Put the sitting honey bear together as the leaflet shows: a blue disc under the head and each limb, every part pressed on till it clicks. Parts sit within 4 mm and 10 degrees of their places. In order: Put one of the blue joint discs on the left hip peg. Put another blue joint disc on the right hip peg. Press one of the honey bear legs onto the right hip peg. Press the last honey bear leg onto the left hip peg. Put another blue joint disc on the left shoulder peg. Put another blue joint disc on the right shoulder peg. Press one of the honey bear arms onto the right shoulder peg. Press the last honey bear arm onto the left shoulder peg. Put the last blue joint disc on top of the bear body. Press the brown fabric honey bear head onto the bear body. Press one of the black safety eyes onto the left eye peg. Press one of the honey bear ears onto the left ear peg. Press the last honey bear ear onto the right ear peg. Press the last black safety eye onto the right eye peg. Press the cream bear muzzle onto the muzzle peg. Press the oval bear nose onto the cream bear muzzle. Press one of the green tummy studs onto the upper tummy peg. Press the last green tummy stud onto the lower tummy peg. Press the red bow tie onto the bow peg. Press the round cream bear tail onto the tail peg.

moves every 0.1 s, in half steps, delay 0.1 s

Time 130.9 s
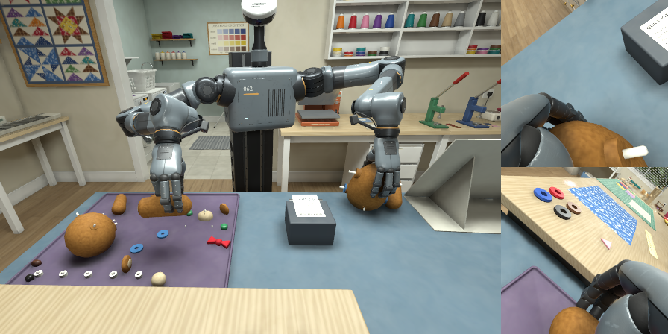C525 R455581376501600500507500400043t516516624i526576625m506576625r487542557e394555467 L592590418497591540496460591095t511508623i529398624m506394624r483400621e634517500

R512500498501494502500
R517500499501488502500
R526502499504484502500
R533502498505482503500
R540502498507478505500t508549480r500501499
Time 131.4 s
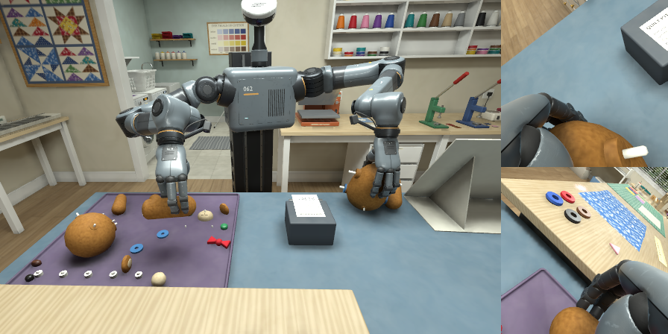C525 R459582376499600502515502401043t516516624i526576625m506576625r487542557e395555464 L592590418497591540496460591095t511508623i529398624m506394624r483400621e634517500

R544502499507474505500
R550500500508470506500
R555500503506468508500e525492458
R558500503508466509500e526488457
R562500505509462511500e531486453
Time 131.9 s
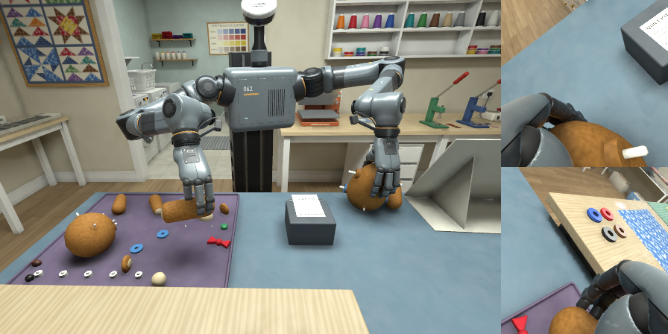C525 R471582376492599508540510409043t518516624i526576625m506576625r486543556e401554454 L592590418497591540496460591095t511508623i529398624m506394624r483400621e634517500

R568500506508458512500e537482451
R570498509508454512500e541480449
R573496512507452515500e545476448
R575496518507448518500e551468446
R579496519504444520500e557462446
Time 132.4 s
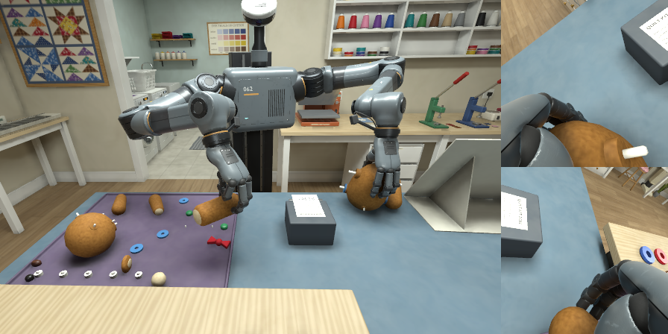C525 R489582378476597509571524434043t518516624i526576625m506576625r486543556e412548440 L592590418497591540496459591095t511508623i529398624m506394624r483400621e634517500

R580496524501440523500e559454450
R586494530499434524500e571454450
R591494536496424527500e579450454
R598494545489412530500e584444460
R602494555482402531500e585432467
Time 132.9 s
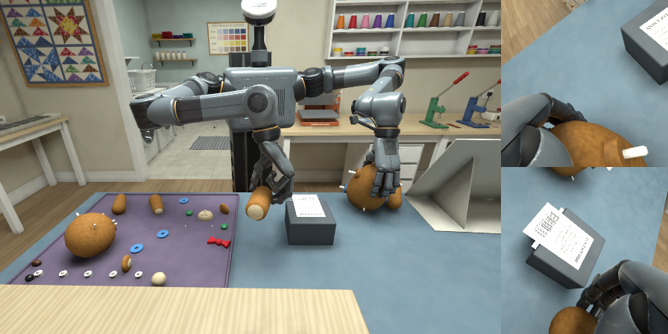C525 R511581385455588488589544486043t518516624i526576625m506576625r486543556e430536426 L592590418497591541496459591095t511508623i529398624m506394624r483400621e634517500

R601496566475394529500e584426478
R599500576467386526500e573420490
R595504587460378518500e561418501
R586510598457374508500e540416510
R566516596459384498500e519436513
